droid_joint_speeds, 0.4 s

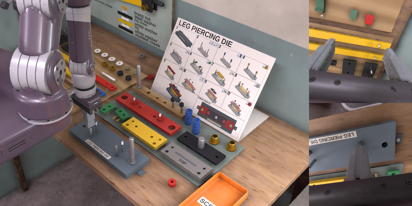R joints -32 29 49 110 0 -8 33, 262 -59 72, 0 0 -100, 1 100 0, 0. L joints 43 44 19 79 0 37 -43, 398 504 163, 0 0 -100, 0 100 0, 94. Torso joints 814. Base. Camera -303 -929 934, 56 56 -61, 71 -71 0

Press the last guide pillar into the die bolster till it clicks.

[-0.01, 0.01, 0.00, 0.00, 0.01, 0.00, 0.00, 0.77, 0.00, 0.00, 0.00, 0.00, 0.00, 0.00, 0.00, 0.00, 0.000, 0.000, 0.000, 0.000]
